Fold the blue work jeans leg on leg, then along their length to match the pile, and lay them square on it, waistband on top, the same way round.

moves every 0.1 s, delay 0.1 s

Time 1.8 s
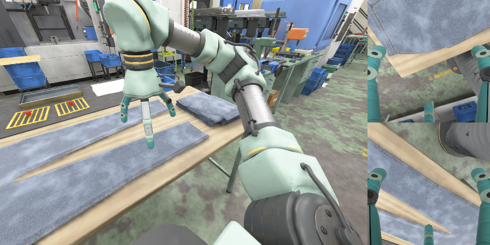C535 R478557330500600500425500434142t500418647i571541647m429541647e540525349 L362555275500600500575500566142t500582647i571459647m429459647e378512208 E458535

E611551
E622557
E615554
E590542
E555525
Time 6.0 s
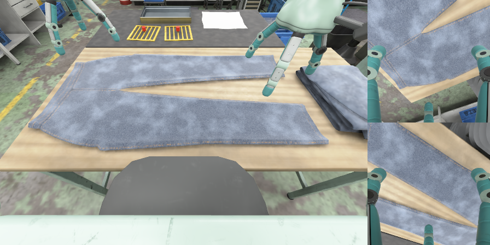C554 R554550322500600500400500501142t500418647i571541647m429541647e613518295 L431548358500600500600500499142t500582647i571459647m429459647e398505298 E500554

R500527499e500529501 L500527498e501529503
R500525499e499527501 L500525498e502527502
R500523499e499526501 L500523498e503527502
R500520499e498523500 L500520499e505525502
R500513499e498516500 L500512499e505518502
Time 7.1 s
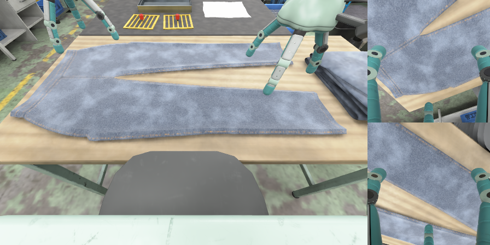C554 R554549322500600500400500501142t500418647i571541647m429541647e613517295 L431547358500600500600500499142t500582647i571459647m429459647e398504298 E500554

R501500502501499499500t500512500i490494500m510494500 L500501501501499499500t500488500i489506500m511506500
R502501505501498499500t500511500i490494500m510494500 L499501503502497499500t500489500i490506500m510506500
R504502509502496498500t500509499i491495499m509495499 L497502505502495498500t500491500i491506500m509506500
R505503514502495497500t500506500i491495500m509495500 L496503508503493498500t500494500i491506500m509506500
R507504518503493497500t500505500i490494500m510495500 L494504511504491497500t500495500i490506500m510506500
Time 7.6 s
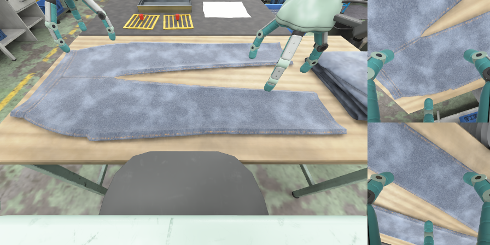C554 R555550324501600501400501498118t500433647i558533647m442533647e613516295 L431548360501600501600499503118t500568647i558467647m442467647e397506298 E500554

R509505522504491496500t500505500i490494500m510494500 L493506514505490496500t500495500i490505500m510505500
R511506526505490495500t500507500i490494500m510494500 L492507517505488496500t500493500i490505500m510505500
R512507531506488494500t500508500i490494500m510494500 L492508520506486495500t500492500i490505500m510505500
R514509535506487493500t500508500i490494500m510494500 L491510522507484495500t500492500i490506500m510506500
R515510538507486493500t500508500i496498500m504497500 L490511524508482494500t500492500i496503500m504503500
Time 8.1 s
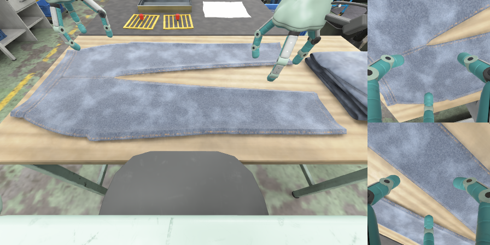C554 R559553335507599507402509485088t500443647i543525647m457525647e612515296 L428551367506599509598492519088t500557647i543475647m457475647e395511300 E500554

R516511540507485492500t500509500i496498500m504497500 L489511525508481493500t500491500i496503500m504503500
R516511541508485492500t500509500i497498500m503498500 L489511526509481493500t500491500i497502500m503502500
R517511542508485492500t500500499i498499500m502499500 L489512526509481493500t500495500i499500500m501500500
R517511542508485492500t500506499i488493498m512494498 L489512527509481493500t500494499i489506498m511506498
R517511542508484492500t500504500i499499500m501500500 L490511527509481493500t500497500i498501500m502501500
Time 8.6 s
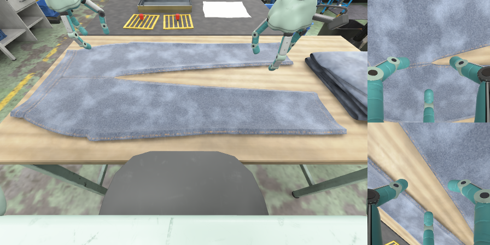C554 R566557351515597518408520467073t500453647i537522647m463521647e610516297 L424555377511597521589481540073t500546647i538478647m462478647e393517301 E500554

R517511542508484492500 L489511527509481493500t500493499i492505498m508505498
R517511542508484492500t500502501 L489512526509481494500t500499500i504498500m496498500
R517510542508485492500t500501500m498501500 L489512526509481494500
R517510542508485492500i501501500 L490512527509481494500
R518511542508484492500 L490512527509481493500
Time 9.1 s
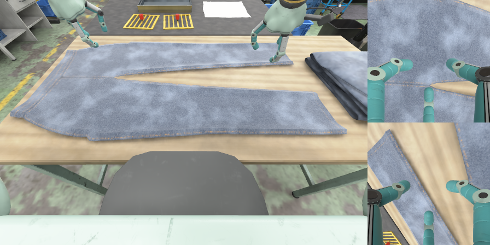C554 R574562371520592533422536449068t500458647i536520647m464521647e609521300 L419561391512592537571466561066t500542646i535480646m465480646e392525303 E500554

R518511542508484492500 L490512527509481493500
R518512542508484492500 L490512527509481493500
R517511542508485492500 L490511526509481493500
R517511542508485492500 L490512526509481493500
R517511542508485492500 L490511527509480493500
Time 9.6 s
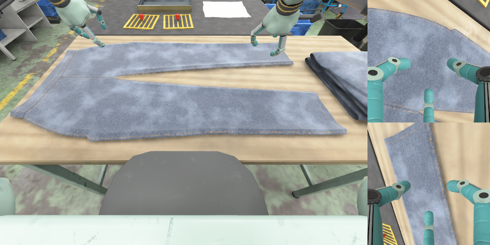C554 R581567390521586547439549438068t500458646i536521647m464521647e607527304 L415567403509585551548451573068t500542646i536479646m464479646e393532306 E500554

R518511542508484492500 L490512527509480494500
R518511541508484492500 L491512527509481494500
R518511541508484492500 L491512527509481494500
R518510541508485492500 L490512526509481493500
R517510541508485492500 L491511526508481493500
